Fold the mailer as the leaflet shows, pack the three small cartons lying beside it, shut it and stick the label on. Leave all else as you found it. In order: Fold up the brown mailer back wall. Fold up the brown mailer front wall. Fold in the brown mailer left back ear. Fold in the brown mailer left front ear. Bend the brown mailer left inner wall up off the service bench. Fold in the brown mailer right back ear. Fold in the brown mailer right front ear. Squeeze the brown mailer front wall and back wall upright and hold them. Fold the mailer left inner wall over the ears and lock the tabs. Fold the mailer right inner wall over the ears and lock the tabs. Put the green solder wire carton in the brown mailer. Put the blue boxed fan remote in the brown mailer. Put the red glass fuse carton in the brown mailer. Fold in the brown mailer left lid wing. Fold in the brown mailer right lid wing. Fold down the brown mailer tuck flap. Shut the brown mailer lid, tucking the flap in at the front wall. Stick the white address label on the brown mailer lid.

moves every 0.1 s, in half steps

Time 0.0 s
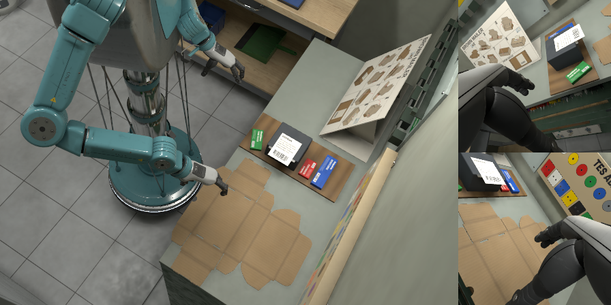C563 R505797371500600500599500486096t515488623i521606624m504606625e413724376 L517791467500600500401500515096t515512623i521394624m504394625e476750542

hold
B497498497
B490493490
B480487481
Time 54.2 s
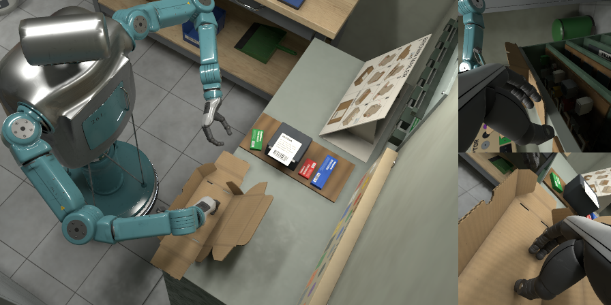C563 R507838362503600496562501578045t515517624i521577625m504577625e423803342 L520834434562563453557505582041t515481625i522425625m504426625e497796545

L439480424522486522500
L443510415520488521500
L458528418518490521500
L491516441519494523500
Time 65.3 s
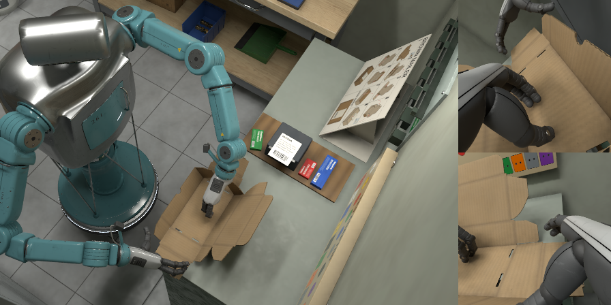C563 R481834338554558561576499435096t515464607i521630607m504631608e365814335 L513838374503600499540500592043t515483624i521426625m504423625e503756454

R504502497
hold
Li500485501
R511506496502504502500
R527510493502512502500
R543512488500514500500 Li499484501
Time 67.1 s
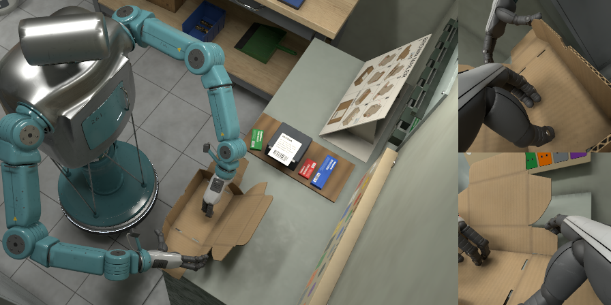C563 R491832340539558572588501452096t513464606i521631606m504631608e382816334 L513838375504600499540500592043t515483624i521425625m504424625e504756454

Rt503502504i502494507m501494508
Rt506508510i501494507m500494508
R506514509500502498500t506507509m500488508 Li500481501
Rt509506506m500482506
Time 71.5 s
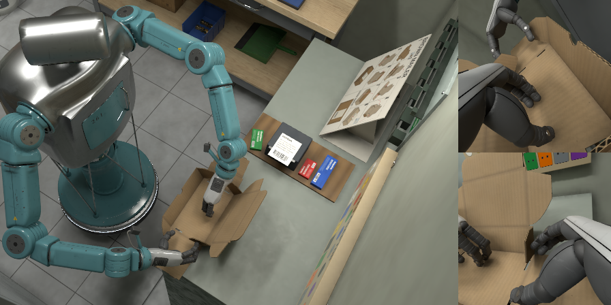C563 R492833341540558571587500451067t515505624i521587626m504588625e382816335 L513838375503600499540500592044t515483624i521424625m504424625e504756455

hold
R507502495496500503500t500505500i500497499m500496500
R513500494494500503500t500510500i500492499m500490500
R515500493494500503500t500512500i500489500m500488500
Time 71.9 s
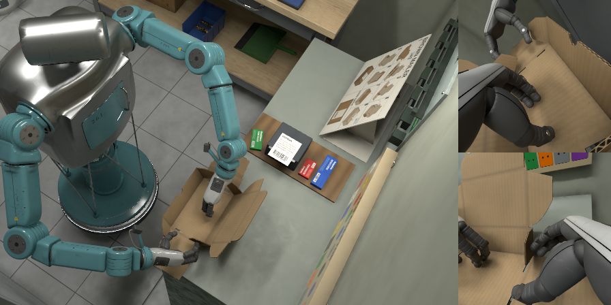C563 R493832341539560569587500451056t515511624i521582625m504582625e383816334 L513838375503600499540500592044t515483624i521424625m504424625e504756455

R515500493493500503500t500512500i500488500m500488500
R515500493493500505500t500510500i500488500m500488500
R518500497493502505500t500510500i500488500m500488500
R521502512493502505500t500509500i500489500m500489500
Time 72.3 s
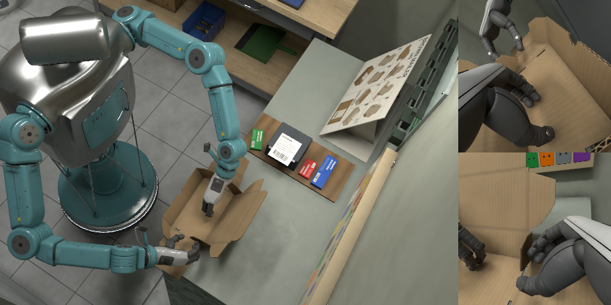C563 R496832341538565565587500450030t515523624i521569626m504568625e386815334 L513838375503600499540500592044t515483624i521424625m504424625e504756455

R527504534493500503500t500509500i501495500m500495500 Li500480500
R531506545493498503500t500503500i501495500m500496500
R531504547493500505500t500504500
R528504544493500505500t501506498i500495499m500497499
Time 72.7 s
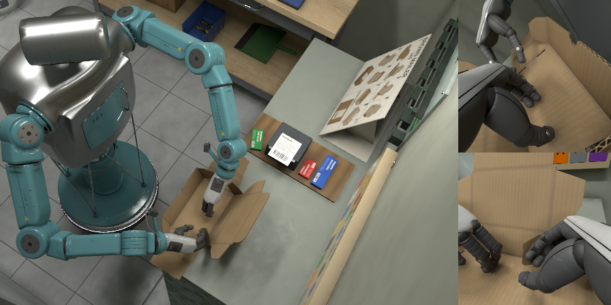C563 R501832350536570562587500450018t515529624i521562626m504562625e391815335 L513838375503600499540500592044t515483624i521424625m504424625e504756455

R528504542493500505500t502519494i499488496m500493497
R519504525t500501500i500501500m500501500
R507504503
R486504468i500507502m500506502
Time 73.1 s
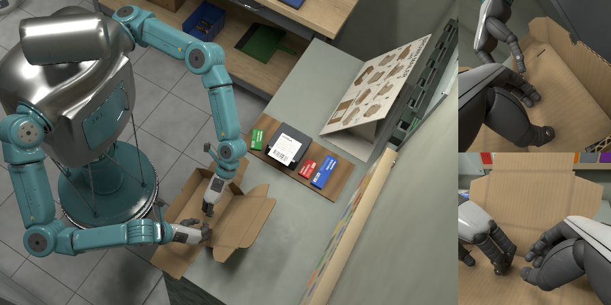C563 R503832354534572560587500450012t515534624i521561625m504561625e395816336 L513838375503600499540500592044t515483624i521424625m504424625e504756455

R467504441504500497500e460482481
R456504427m500503501
R450506428504500499500m500501500
R444506439504500499500m500499500
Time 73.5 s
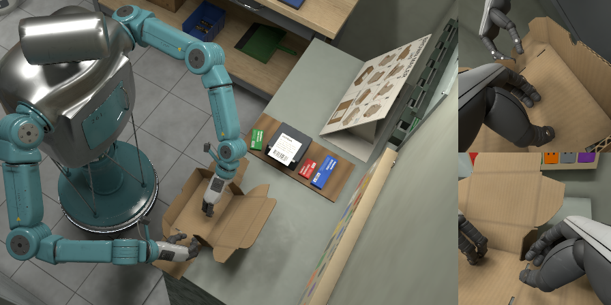C563 R494832341535571561587500450016t515532624i521562625m504564625e386813333 L513838375503600499540500592044t515483624i521424625m504424625e504756455

R436506451 Li499480500
R431506468
R428506485
R426508506
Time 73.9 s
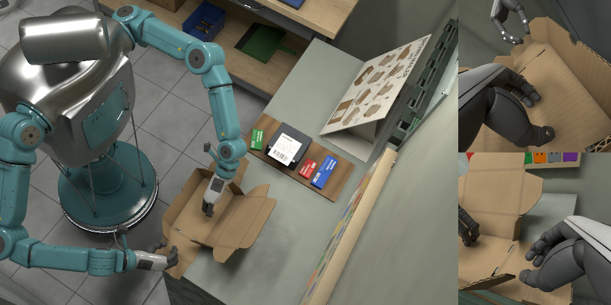C563 R479833336536570561587499450016t515532624i521562625m504563625e371809331 L513838375503600499540500592044t515483624i521424625m504424625e504756455

R431508523
R445506545
R464504556
R500502543500498502500
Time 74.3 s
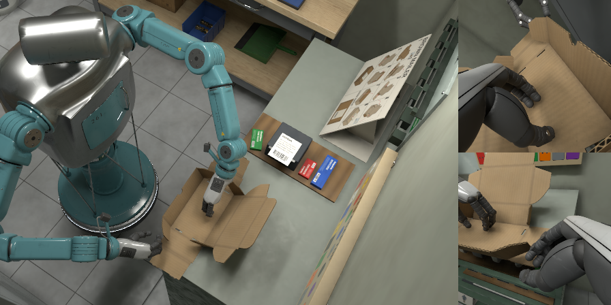C563 R468833346536570561587499450016t515532624i521562625m504563625e357803331 L513838375503600499540500592044t515483624i521424625m504424625e504756455

R534498518
R554496504498500502500
R557494502
R555496502
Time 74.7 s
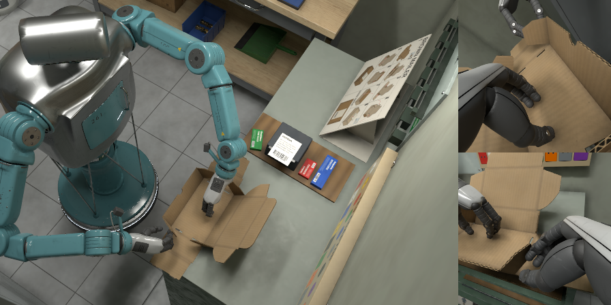C563 R478832348535571561587500450015t515532624i521562625m504563625e366808331 L513838375503600499540500592044t515483624i521424625m504424625e504756455

R553498502
R552500507 Li500480500
R548502516
R540504527i501501501
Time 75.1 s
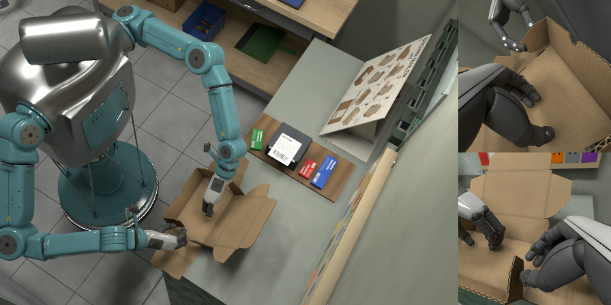C563 R488831351535571561587500450016t514532624i521562625m504563625e377813332 L513838375503600499540500592044t515483624i521424625m504424625e504756455

R530508539
R523510545
R518512541
R511510526i499500499
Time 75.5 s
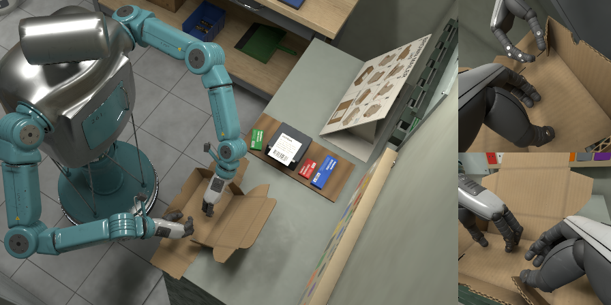C563 R492832360535571561587500450016t515532624i522563626m504563625e383816335 L513838375503600499540500592044t515483624i521424625m504424625e504756455

R503506504t501499500
R495504472504500499500
R488504445507500497500t501499501
R485506432511500494500
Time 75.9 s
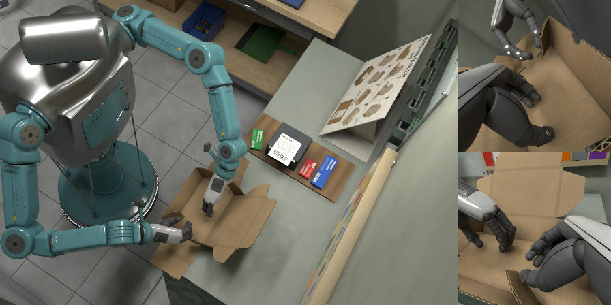C563 R490832354536569563587500450016t516531624i521562625m504563625e381816334 L513838375503600499540500592044t515483624i521424625m504424625e504756455

R487510429515500491500t500499501
R489514431517500491500 Li499481499
R492516434517500491500t499500499
R496512456511500494500
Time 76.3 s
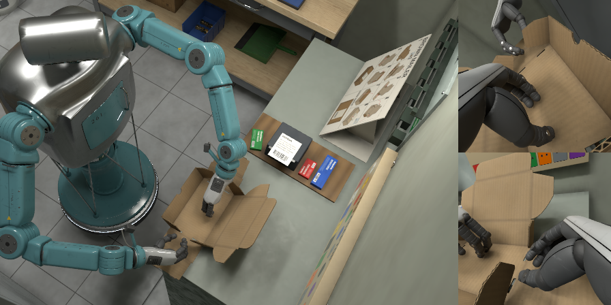C563 R487834341540559570587500450017t515531625i521562625m504563625e377815334 L513838375503600499540500592044t515483624i521423625m504424625e504756455

Li499481500
hold
Lt500497500i501501501m500501500
Lt501491499i501514500m500503499
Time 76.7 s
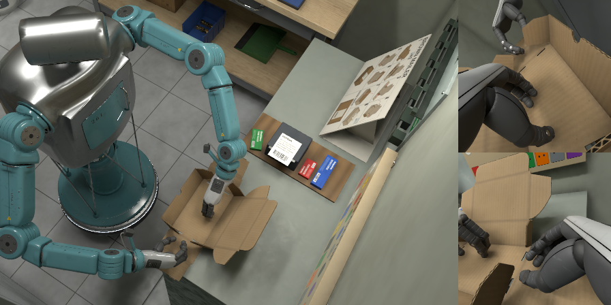C563 R487834340540558571587500451016t515531624i521562625m504563625e377815334 L513838374504600499540500592050t515483624i520411625m504424625e503756454

Lt501482497i501521499m500506499
Lt502473494i501526498m500508498
R502504500 Lt502480495i501523498
Lt499515502i501509500m500495501
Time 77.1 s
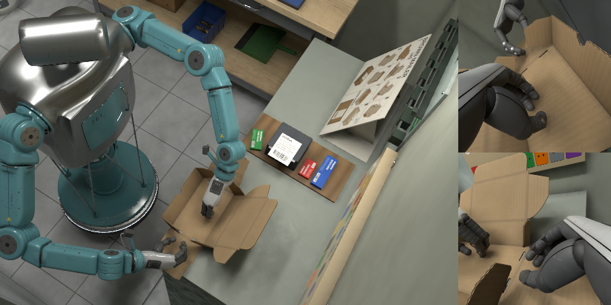C563 R487835340540558571587500450016t515531624i521562625m504563625e377815334 L513838373504600498539501592018t517459619i520421625m504432623e503756454

Lt499522505i501506501
R504502501 Li501506501
Li501508501
Lt500507500i501510500
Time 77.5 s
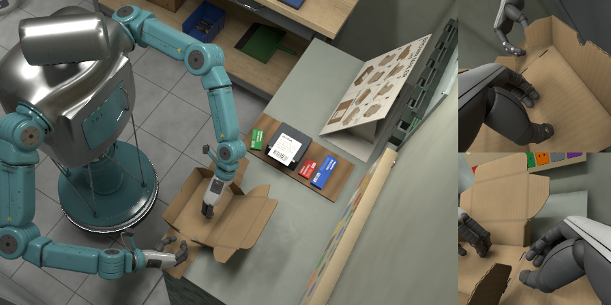C563 R487835340540558571587500451016t515531624i521562625m504563625e377815334 L513838373504600498539500592043t515479624i520419625m504424625e503756454

R504504497t500494500i500507500m500506500 Lt500506500i501511500
R507506497500498500500t500488500i500512500m500512500 Lt500506500
R511506496t500483500i500517500m500517500 Lt500502500i501512500
R513506495500496500500t500481500i500518500m500518500 Lt500499500i501513499
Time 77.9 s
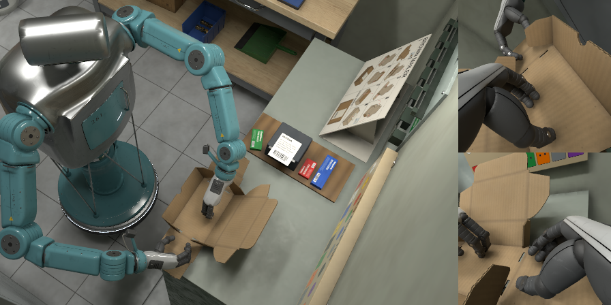C563 R489835340540558571588500452042t515518624i521576625m504576625e378816334 L513838373504600498539501592048t515485624i521419626m504424625e503756454

R513506494t500481500i500518500m500518500 Li501514499
R513508494500496500500t500481500i500518500m500518500 Lt500498500i501514499
R513508495t501482500i500515501m500519500 Li501515499
R513506495500496500500t500482498i500518498m500519499 Li501516499
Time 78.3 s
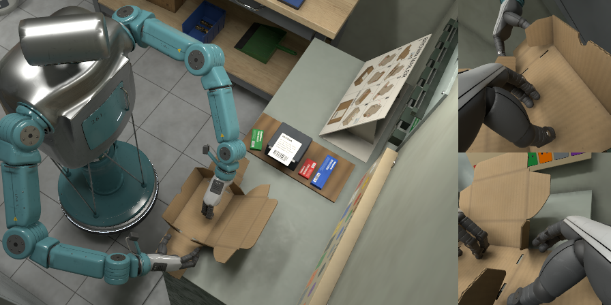C563 R491836339538558572589499454088t515495625i521599626m504598626e382816335 L513838373504600498539501592046t515484624i521420626m504424625e503756454

R513506495t500482494i500517494m500517496 Lt500498500
R513506495500498502500t500483493i500516492m500520491 Lt500499500i501517498
R513508495500498502500t500482490i500518488m500519488 Li500517498
R513506495500496500500t500482486i501521484m500515488
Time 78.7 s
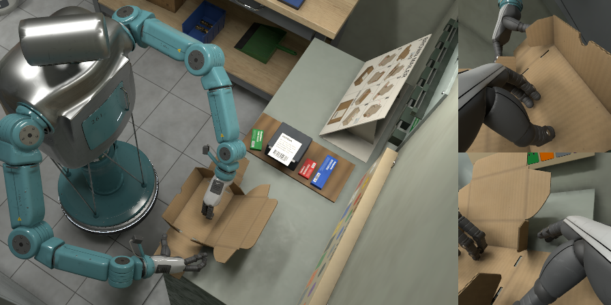C563 R493837338536558573590500456096t515474616i521618618m504622616e385817335 L513838373504600498539501592045t515482624i522421626m504424625e503756454

R517506503500492500500t500487489i500515488m500512490 Li500518497
R523506516500488500500t500494493i500508492
R527506525500482500500t500498497m500504497 Li500518497
R523506524500478500500
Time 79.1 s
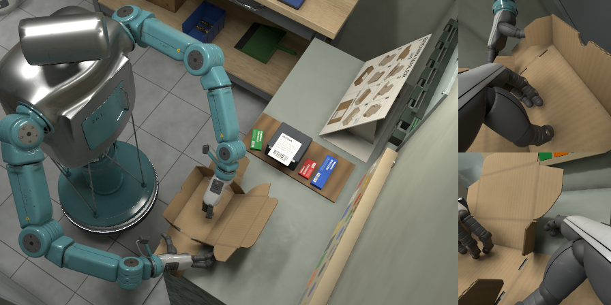C563 R497838342528558577594500466096t515465607i521629608m504630608e392817337 L513838374504600500539499592035t515481624i522437623m504423624e503756454

R513502518500482500500 Lt500502501i500503500
R499502516 Lt500503501i500490502
R487502517 Li500486502m500501502
R479502518500502502500 Lt500504501i500484502
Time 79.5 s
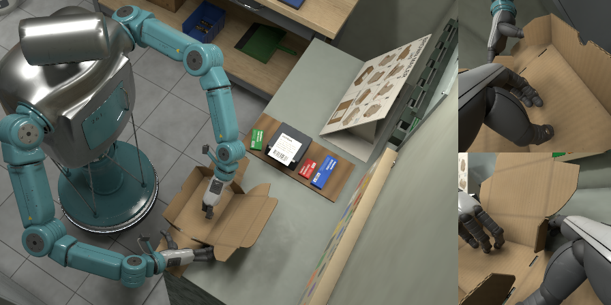C563 R496838346524558578596500471096t515464606i521630607m504630608e394817337 L513838374505600500539498592036t515480624i521435623m504423624e502756453

R481500520500510502500 Li500483502
R490502520500520500500e452502495 Lt500505501i500483502
R497504517500524500500 Li500484502
R502506512500524500500i501499501 Lt500506501i500484502m500502502
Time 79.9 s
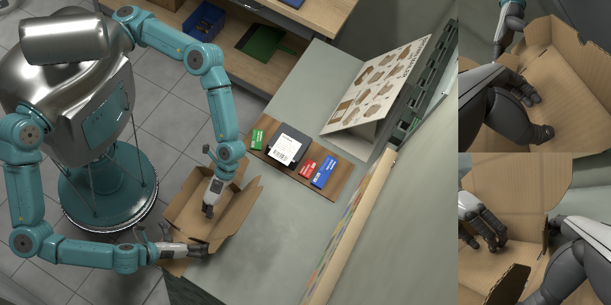C563 R494838350534558574591500458096t515464606i521630606m504630608e385818336 L513838374505600500540498592041t515482625i521428624m504422625e503756454

R507506505500522500500 Li500484502
R509508502500520500500 Lt500505500i500484502
R506506501502516500500 Li500484501m500503501
R504504501 Lt500501499i500484501m500504501
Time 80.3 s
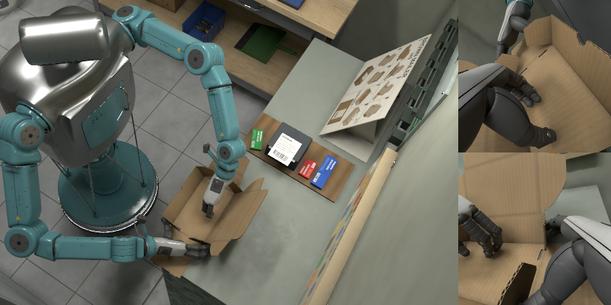C563 R495839350544558569585500447096t514463606i522629607m504630608e382819337 L513838374504600499540499592047t515486625i521426625m504422626e503756454

Lt500497500i500484501
Li500483501m500504501
Rt503500501 Lt500497500
Rt502503503i500497503m500497503 Lm500504500
R506502499t502508508i500491507m500491507 Lm500505500
